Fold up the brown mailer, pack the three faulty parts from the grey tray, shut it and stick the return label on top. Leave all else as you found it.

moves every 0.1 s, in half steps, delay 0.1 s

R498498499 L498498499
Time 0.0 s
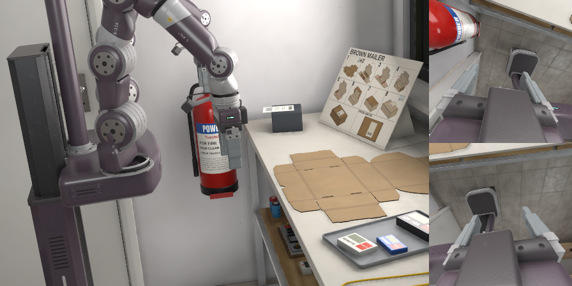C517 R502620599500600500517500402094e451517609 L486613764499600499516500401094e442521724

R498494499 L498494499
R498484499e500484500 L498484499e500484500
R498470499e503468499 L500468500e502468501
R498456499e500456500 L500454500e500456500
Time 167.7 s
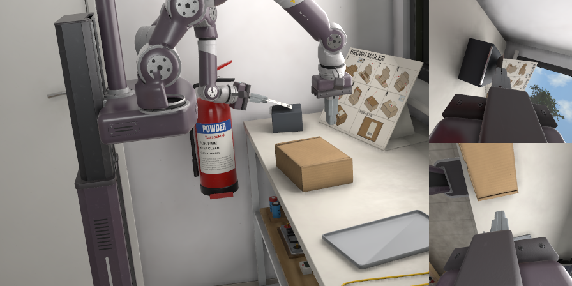C517 R570619653497599513598500521000e521515638 L540636812588531537529405512000e489549792

L538442405505490518500
L544466388505486525500
L545476382506486528500
L543482381506486528500
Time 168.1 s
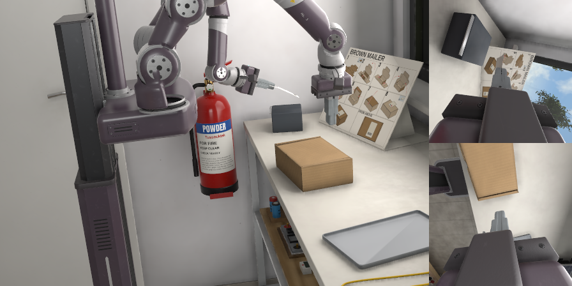C517 R570619653497599513598500520000e521515638 L546623795581540543539409512000e502530774

L541486382506486528500
L539488381506486528500
L537488380506484528500
L532490377506484528500
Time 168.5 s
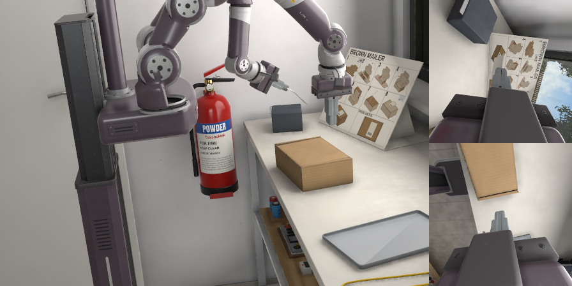C517 R570619653497599513598500521000e521515638 L555620771566553553556418512000e515520740

L524492374505486527500
L516496372502490519500
L512498372
L505500373
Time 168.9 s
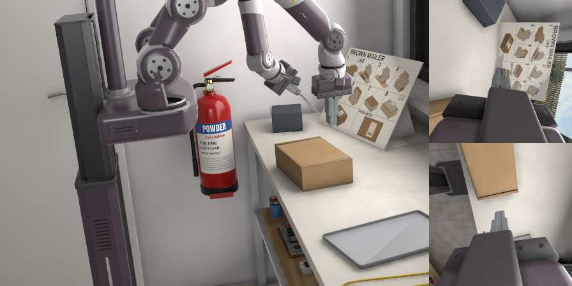C517 R570619653497599514598500521000e521515638 L561618744551561561568428515000e514516712

L500500373
L495502375
L493504374
L490504375499500502500
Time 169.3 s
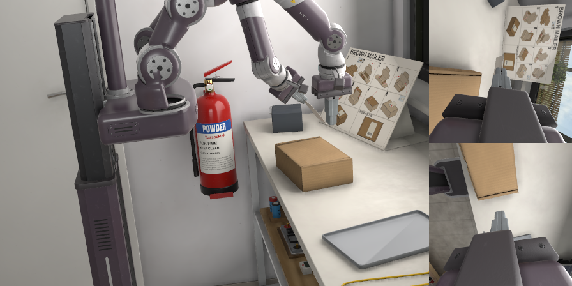C517 R570619653497599514598500521000e521515638 L561618717550561561569429515000e510518693

L490504375
L490504375
L490504384
L493502428
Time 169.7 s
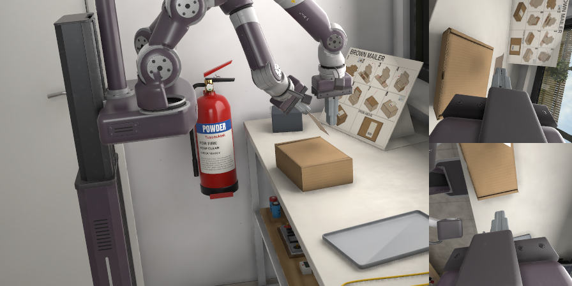C517 R570619653497599514598500521000e521515638 L559620690550562561569429515000e504524678

hold
hold
hold
hold
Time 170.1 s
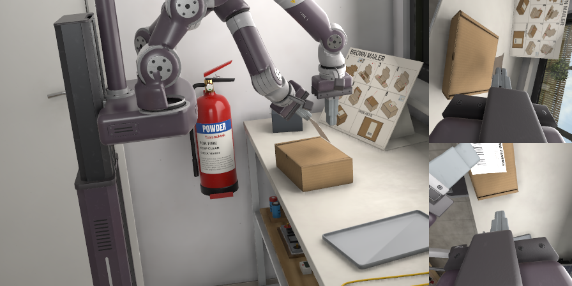C517 R570619653497599514598500521000e521515638 L558620680550562561569429515000e502527673

hold
hold
L500496504
hold
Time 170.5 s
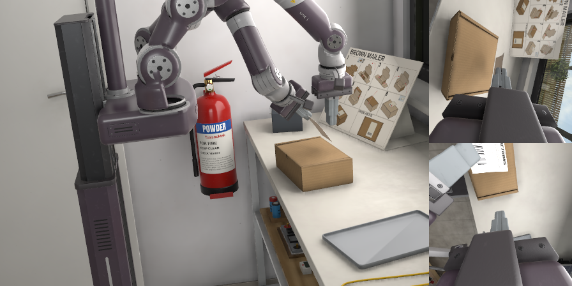C517 R570619653497599514598500521000e521515638 L558620680550562561569429515000e502527673

hold
hold
hold
hold
hold
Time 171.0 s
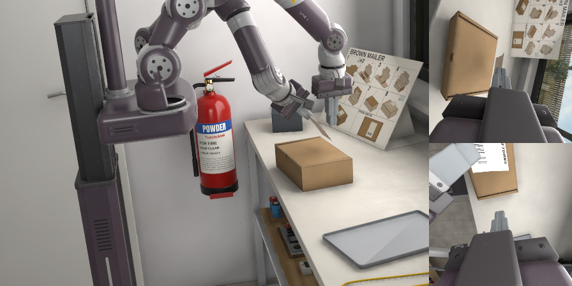C517 R570619653497599514598500521000e521515638 L559620681550562561569429515000e502527673

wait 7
R506512538504500500500 L500526500
R512528575508500502500 L501554498
R517538593510498503500 L487566498
R515540592511498501500 L473560496
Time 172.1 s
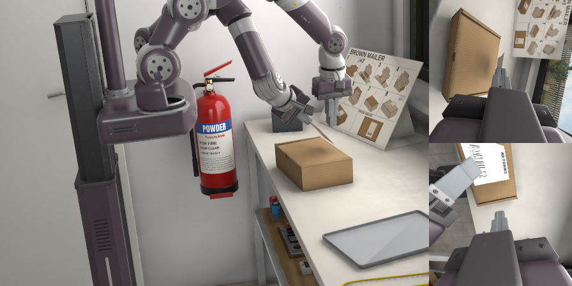C517 R571622660496599516598500520000e523519641 L559625680550562561569429515000e504532672

R508548584511498501500 L470554494
R500558576509500500500 L471550495
R493570568507500499500 L479544497
R491576558 L489534499
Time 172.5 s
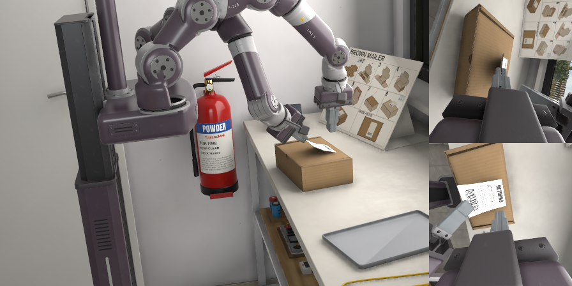C517 R573633677494597522598501522000e528529649 L554638679550561561569429515000e503540667

R498498504500500500500 L497500501500500500500
hold
hold
hold
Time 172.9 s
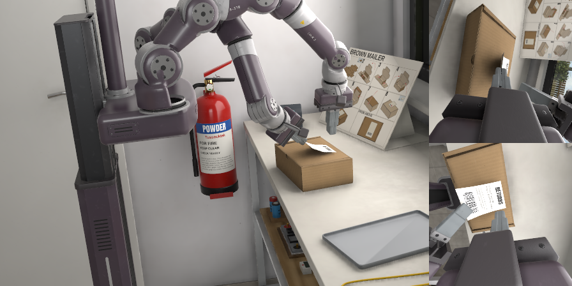C517 R574633677494597522598501521000e528530649 L554638679550561562569429516000e503541667

hold
R496510507521500502500
R496520509541500502500
R500524504552502503500
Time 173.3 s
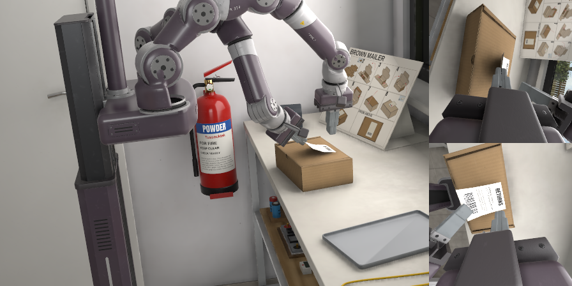C517 R573634678493596527598501521000e529531648 L554638680550561561569429515000e503541667

R500522504552502503500 L498500499
R502522505553504502500 L494514499
R500522509550504502500 L490526497497502501500
R498528517533502501500 L492522498
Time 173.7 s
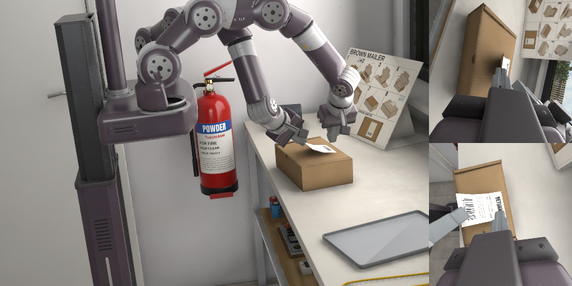C517 R574639678491580559598497519000e533541638 L553639679550561561569429515000e503542667

R495532524
R494526521
R495516511
R497512501
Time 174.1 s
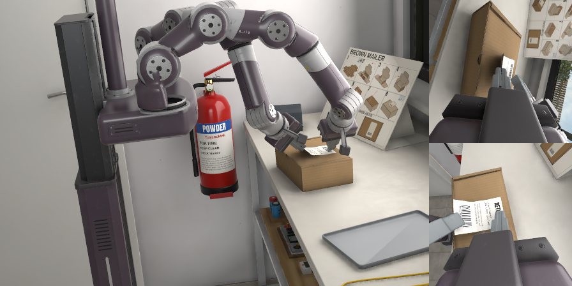C517 R573645682491571570598495518000e535550636 L553642679550562560569429516000e503544666

R498510499 L499498502500500500512
hold
hold
hold
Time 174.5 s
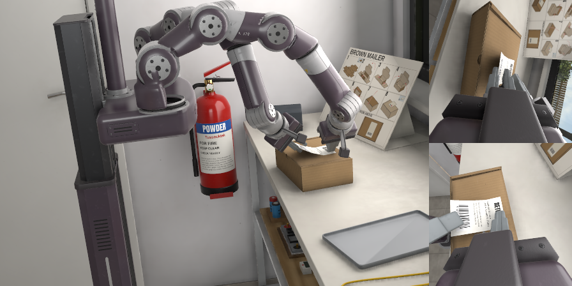C517 R573646682492570571598494518000e536552636 L552642679550562561569429515012e503544666

L496496503500504500500
R496510503 L480484504500520500500
L467472508500538500500
L470468525492548503500
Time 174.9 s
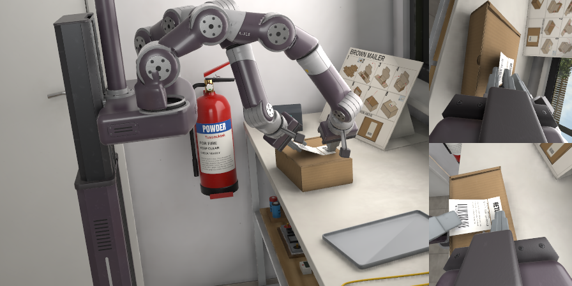C517 R574646682492570571598494517000e536552636 L552641679553562557570429511012e502542666

L483474543486554506500
L497486556483556512500
L507496557482556514497
L518502554480556513500
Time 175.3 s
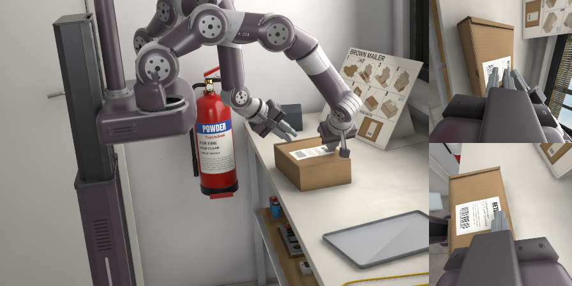C517 R573646682492570571598494517000e536552636 L548636686567568529573432490012e502528676

L523506549481558511500
L525510548481558511500
L526514546481558511492
L522524537479558510500
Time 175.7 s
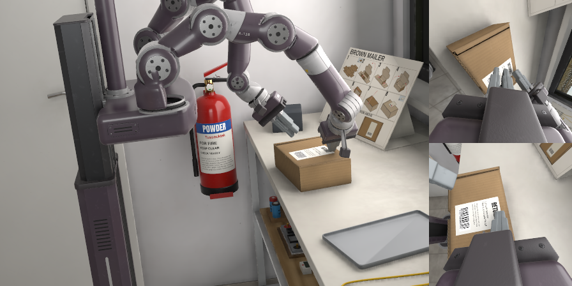C517 R574646682492570571598494517000e536552636 L552638697565576492571436469008e514524702

L514534527482554509500
L508534515488536505500
L504528506
L503522499
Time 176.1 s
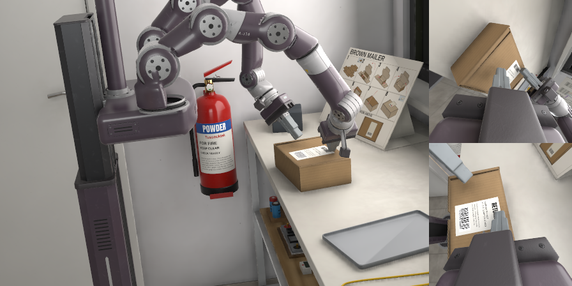C517 R574646683492570571598494517000e536552636 L555644703551577462562436454000e521530726

L502516496
L501510498
hold
hold
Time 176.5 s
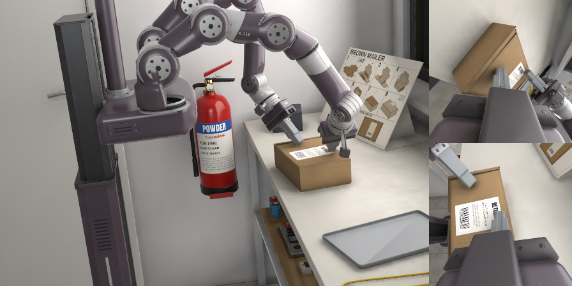C517 R573646682492570571598494517000e536552636 L555648703551577461561436454000e523534726

R494510504476500499500 L502506501
R492512507455498496500 L502512501
R492512512445496493500
R492514512445498495500
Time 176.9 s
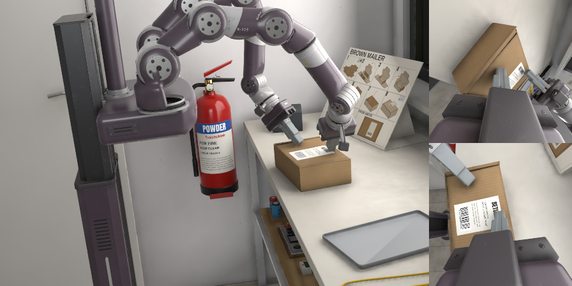C517 R573647683493580560598495519000e535547641 L555648703551576461561435454000e523535726

R493514510445500495500
R495514511445498493500 L500510500
R494514513445498493500
R494514513450500493500
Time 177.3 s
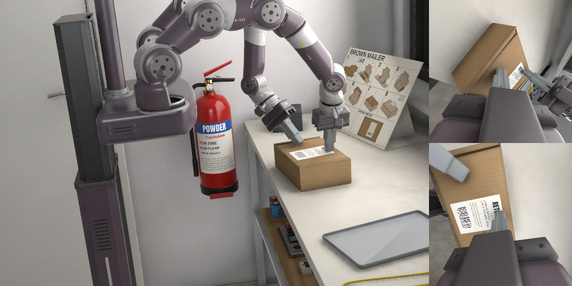C517 R573648684497597524598498522000e531540654 L555648703551576460560435454000e523535726

R483512507469500496500
R469510500487500498500
R446508491
R429508485
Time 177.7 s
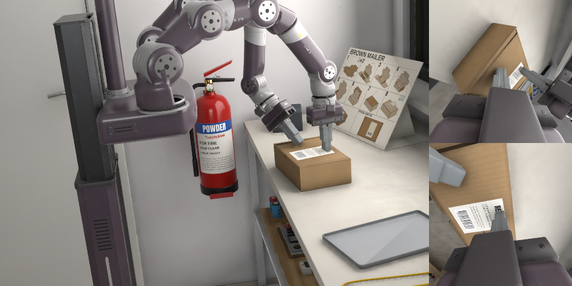C517 R571649685502600500597498522000e528540663 L555648703551576460561435454000e523535726

R424508483
R426508483
R432508484 L502510501
R440508486e489480504 Le501508498
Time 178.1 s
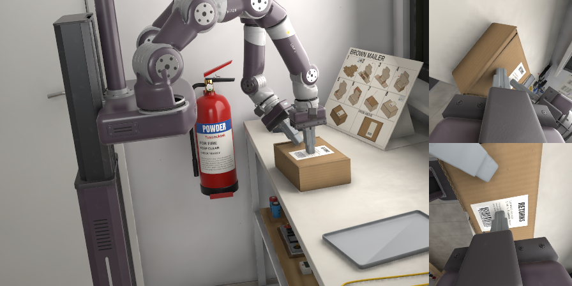C517 R557649683502600500597498522000e523533663 L555648703551576460561435454000e523535727

R461506489
R479502494 L502506501
R490486497 L502490501
R496464496501504503510 L501470503502500501510
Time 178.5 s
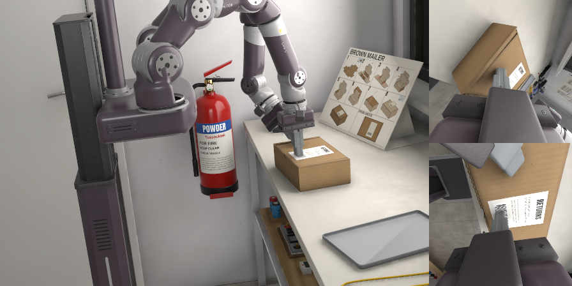C517 R550649681502600500597498522000e521530664 L555648703551576460560435454000e523535727

R504430478503516499500 L497442514
R507408454501530498510 L490424529501500498520
R516410432502536496500 L484422541
R527424418502538496510 L483428552500500500510
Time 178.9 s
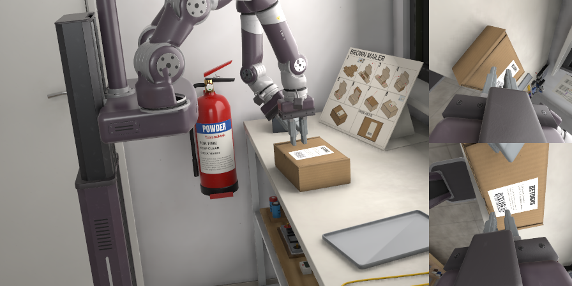C517 R551637676502600501599498512020e518519658 L554638706551577460561436453020e518524729

R536438409502538496500 L482436558
R541446404501540498510 L482440564500500500510
R540450401502540496500 L478444567
R538450401502538496510 L475444568500500500510
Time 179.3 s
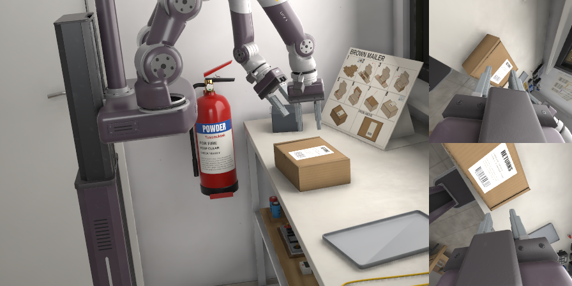C517 R558623659505600503599496484040e515510645 L551624718551576460560435453040e508512739

R538450401502538496500 L475446568
R538452405500536496500 L477450565502500501500
R526470439499524497500 L485470539
R510488476 L495488515
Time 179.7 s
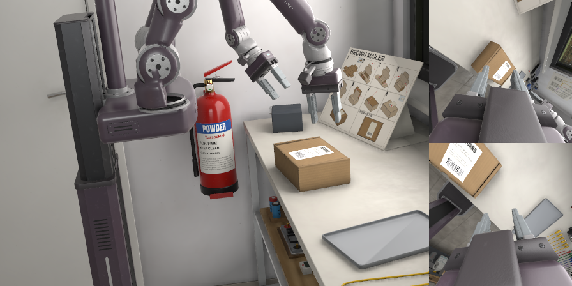C517 R566613639508600503591494458050e513505633 L546613732551576461560435453050e497502746

hold
hold
hold
hold
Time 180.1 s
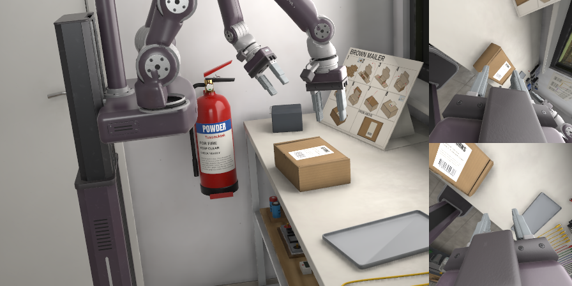C517 R568612636508600502589493454050e513505632 L546612734551577461561436453050e496501747

R496498498 L496498498
R497498496 L497498496
L497500496
hold
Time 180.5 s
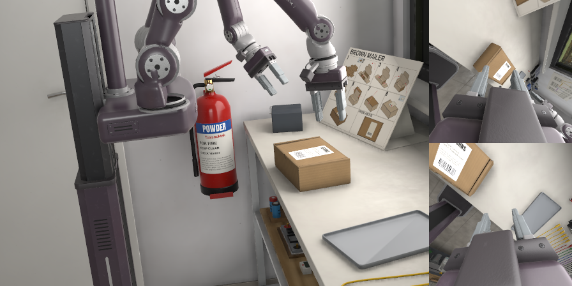C517 R568612636509600502589493454050e513505632 L546611734551577461561436453050e496501747

hold
hold
hold
hold
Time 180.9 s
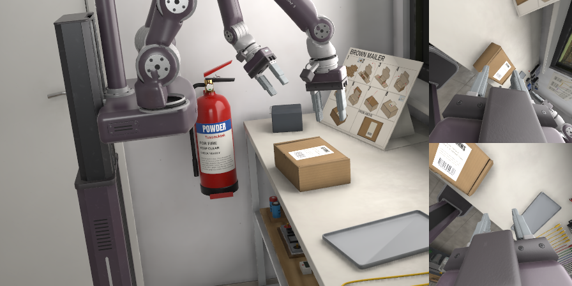C517 R568612636509600502589493454050e513505632 L546612734551577461561436453050e496501747

hold
hold
hold
hold
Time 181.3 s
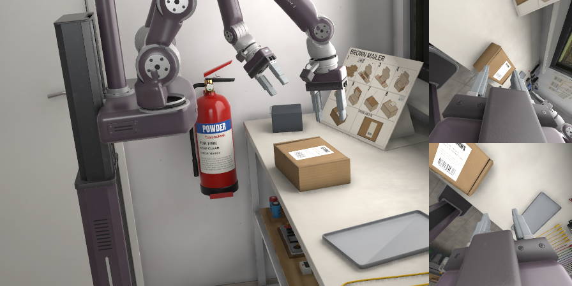C517 R568612636509600502589493454050e513505632 L546612734551577461561436453050e496501747

done
